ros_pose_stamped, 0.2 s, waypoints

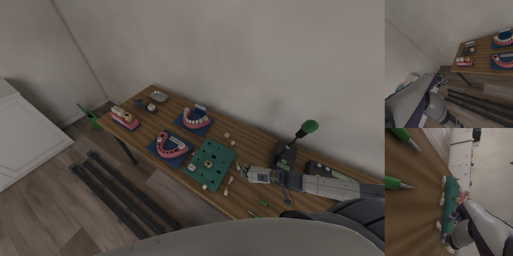R 358 -349 54, 71 -2 -70, 3 100 0, 15, tips 15 26 124, 15 69 126, 6 43 74, -10 40 66, -22 39 60. L 372 457 498, 0 0 -100, -100 0 0, 96, tips 15 12 123, 21 -106 124, 4 -106 125, -13 -107 122, -28 -104 102. Base. Head -11 50. Camera 126 -15 744, 64 -12 -76, -19 -98 0
right_pose: {position: {x: 0.3580, y: -0.3493, z: 0.0541}, orientation: {x: 0.011, y: 0.922, z: -0.006, w: 0.386}}
right_gripper: {position: 0.0153}
right_thumb: {thumb_x: 0.0150, thumb_y: 0.0256, thumb_z: 0.1245}
right_index: {index_x: 0.0152, index_y: 0.0685, index_z: 0.1258}
right_middle: {middle_x: 0.0062, middle_y: 0.0432, middle_z: 0.0740}
right_ring: {ring_x: -0.0099, ring_y: 0.0404, ring_z: 0.0659}
right_little: {little_x: -0.0216, little_y: 0.0388, little_z: 0.0595}
left_pose: {position: {x: 0.3718, y: 0.4567, z: 0.4981}, orientation: {x: 0.707, y: -0.708, z: 0.000, w: 0.000}}
left_gripper: {position: 0.0960}
left_thumb: {thumb_x: 0.0150, thumb_y: 0.0120, thumb_z: 0.1231}
left_index: {index_x: 0.0211, index_y: -0.1057, index_z: 0.1242}
left_middle: {middle_x: 0.0040, middle_y: -0.1062, middle_z: 0.1253}
left_ring: {ring_x: -0.0126, ring_y: -0.1069, ring_z: 0.1215}
left_little: {little_x: -0.0282, little_y: -0.1044, little_z: 0.1022}
base: {forward: 0.0000, left: 0.0000, turn_left: 0.000}
head: {pan: -0.193, tilt: 0.867}

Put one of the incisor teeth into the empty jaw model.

right_pose: {position: {x: 0.3668, y: -0.3434, z: 0.0496}, orientation: {x: 0.014, y: 0.922, z: -0.007, w: 0.386}}
right_thumb: {thumb_x: 0.0148, thumb_y: 0.0252, thumb_z: 0.1245}
right_index: {index_x: 0.0151, index_y: 0.0681, index_z: 0.1258}
right_middle: {middle_x: 0.0063, middle_y: 0.0434, middle_z: 0.0740}
right_ring: {ring_x: -0.0099, ring_y: 0.0403, ring_z: 0.0650}
right_little: {little_x: -0.0214, little_y: 0.0387, little_z: 0.0596}
left_pose: {position: {x: 0.3720, y: 0.4570, z: 0.4979}, orientation: {x: 0.707, y: -0.708, z: 0.000, w: 0.000}}
base: {forward: -0.0001, left: 0.0000, turn_left: 0.001}
head: {pan: -0.192, tilt: 0.866}
